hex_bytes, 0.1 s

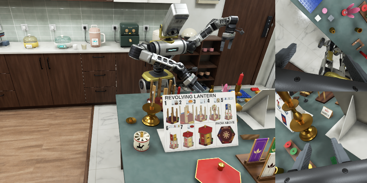R 423 549 1064, 71 58 -41, -50 0 -87, 46. L 700 373 1469, 0 100 0, -77 0 -64, 110. Base. Camera 746, 1 47 88, 100 -3 0

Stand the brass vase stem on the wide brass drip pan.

7EB6A783488C7F57A2940800800800800800800000800800800
